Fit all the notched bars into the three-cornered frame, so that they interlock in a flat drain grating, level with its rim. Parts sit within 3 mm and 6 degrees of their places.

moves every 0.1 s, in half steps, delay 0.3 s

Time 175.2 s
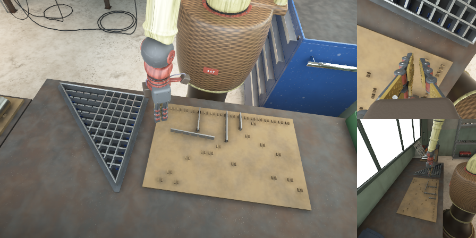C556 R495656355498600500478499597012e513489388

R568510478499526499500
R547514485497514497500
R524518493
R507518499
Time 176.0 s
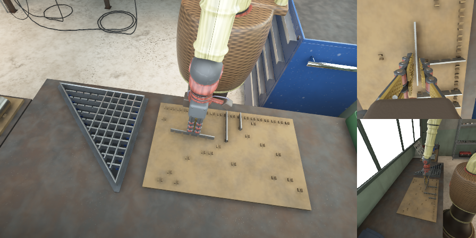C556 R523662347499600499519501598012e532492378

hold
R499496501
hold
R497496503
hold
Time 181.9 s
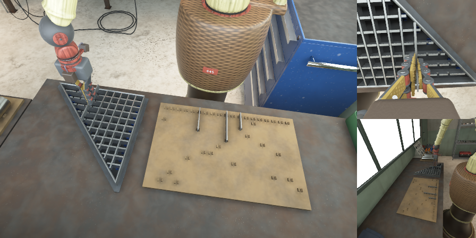C556 R425658375499600500401500516003e477502405

R503508500
R501508501500500500500
R501508501
R501504501
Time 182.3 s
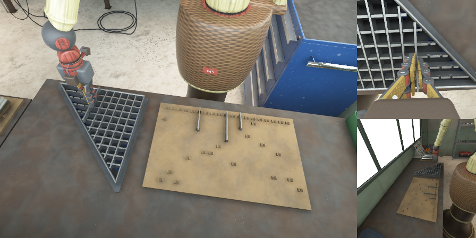C556 R425661375500600500401500516003e476504405

R501500501
hold
hold
hold
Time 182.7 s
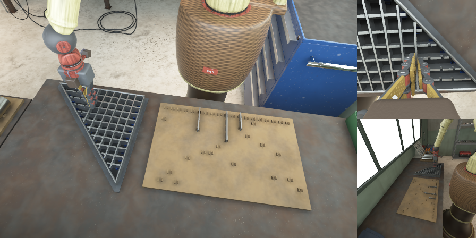C556 R425663375500600500401500516003e475506404

R501496501500500500510
R501496501500500500506
hold
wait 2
R504496501
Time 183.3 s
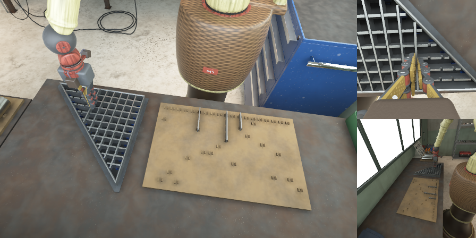C556 R425664375500600500401500516003e475507404

hold
hold
hold
hold
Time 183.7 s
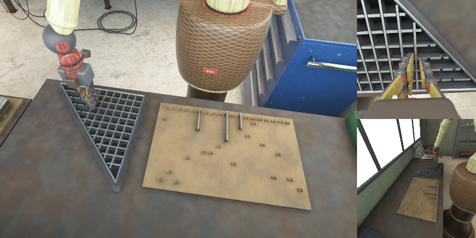C556 R425663375500600500401500516012e475507404

hold
R506498500
R507496501
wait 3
R506482500
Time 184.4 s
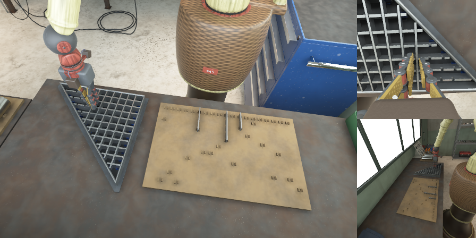C556 R425664375500600500401500516012e475506404

R516468499
R535464496
R561472493
R586480488
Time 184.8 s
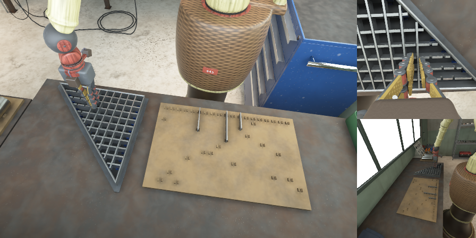C556 R426662375500600500401500516012e476505404

R606486485
R620492483500498500500
R626496483
R629496483
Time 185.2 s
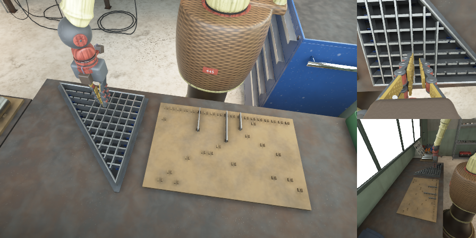C556 R441657373500600500401500516012e483498403

R626496483
R627498484
R627498481499498499500
R629498483
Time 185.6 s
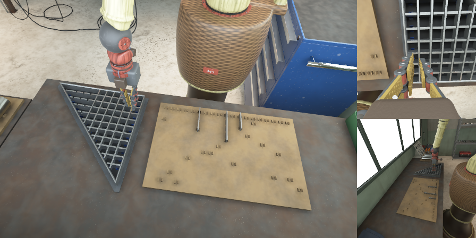C556 R468656369499600500401499515012e497491398

R627496481
R627496481500498497500
R627496481
R626498483
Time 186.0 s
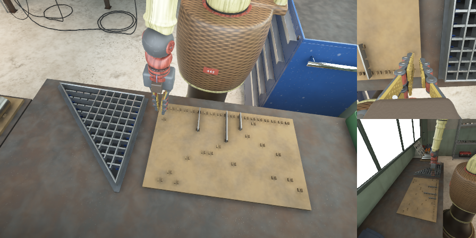C556 R495656365499600500401499514012e512488392

R626498483
R625498481499498499500
R622500481
R608504484
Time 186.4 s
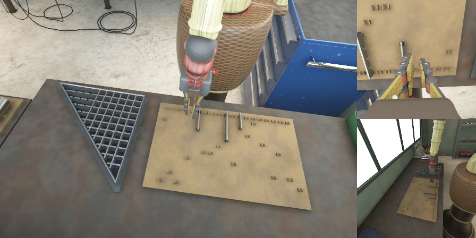C556 R523656361499600500401499513012e529486387

R591508487
R565512489
R544516493
R523518497
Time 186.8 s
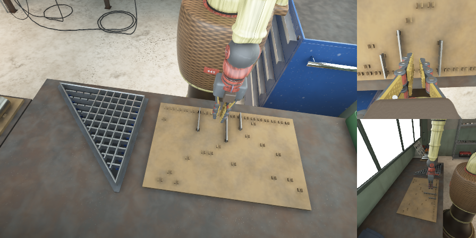C556 R548657358499600500401499513012e548486383

R508518500
hold
hold
hold
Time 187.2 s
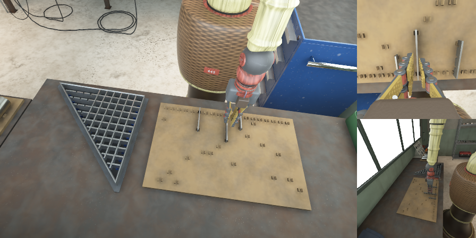C556 R556661356499600500401499513012e555489380

hold
R499498501
hold
R496498501
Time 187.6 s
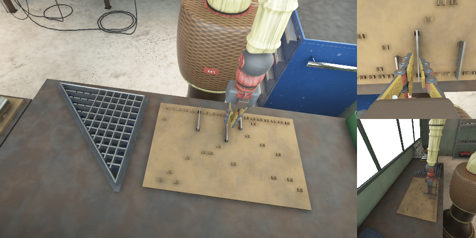C556 R557662356500600499401500513012e555491379

R494498503
hold
hold
hold
